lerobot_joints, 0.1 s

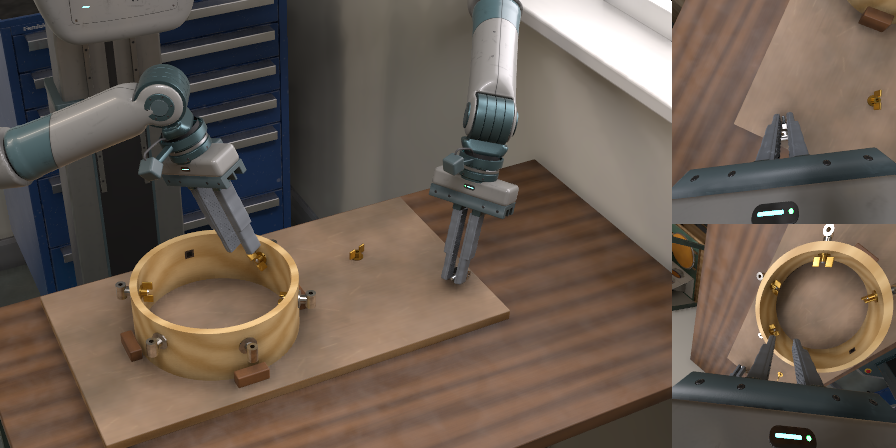R joints 60 17 -59 101 -121 91 128, 630 34 169, 20 33 -92, -82 -46 -34, 32. L joints 78 55 -101 83 95 -51 -29, 677 376 44, 20 -27 -94, -81 -59 0, 12. Torso joints 824. Camera 1919 -360 1152, -75 32 -58, 39 92 1
{"right_j1.pos": 60.3, "right_j2.pos": 17.1, "right_j3.pos": -59.2, "right_j4.pos": 101.0, "right_j5.pos": -120.7, "right_j6.pos": 91.4, "right_j7.pos": 128.1, "right_grip.pos": 25, "left_j1.pos": 77.8, "left_j2.pos": 55.2, "left_j3.pos": -100.7, "left_j4.pos": 83.5, "left_j5.pos": 95.1, "left_j6.pos": -50.8, "left_j7.pos": -29.3, "left_grip.pos": 9, "t1.pos": 823.9}

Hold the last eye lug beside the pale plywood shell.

{"right_j1.pos": 60.3, "right_j2.pos": 17.1, "right_j3.pos": -59.2, "right_j4.pos": 100.9, "right_j5.pos": -120.7, "right_j6.pos": 91.3, "right_j7.pos": 128.1, "right_grip.pos": 25, "left_j1.pos": 77.8, "left_j2.pos": 55.1, "left_j3.pos": -100.6, "left_j4.pos": 83.3, "left_j5.pos": 95.2, "left_j6.pos": -50.9, "left_j7.pos": -29.5, "left_grip.pos": 0, "t1.pos": 823.9}
